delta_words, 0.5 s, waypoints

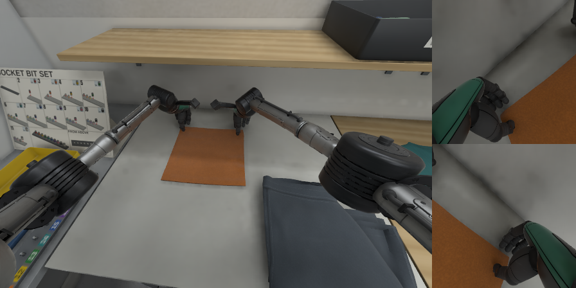R 81 475 558, 0 100 -1, 3 1 100, 31, tips 15 24 124, 21 70 125, 4 70 125, -13 71 122, -27 73 109. L -140 472 583, -1 100 0, -20 -1 -98, 31, tips 15 -24 124, 21 -70 125, 4 -70 125, -13 -70 122, -28 -72 109. Base. Head 8 38. Camera 1296, -1 71 70, 100 2 0

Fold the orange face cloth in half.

R down 2 tipaway 0 close 1t500500500i500500500m500500500r500500500l500500500 L right 1 down 3 tipaway 0 open 1t500500500i500500500m500500500l500500500 E500499
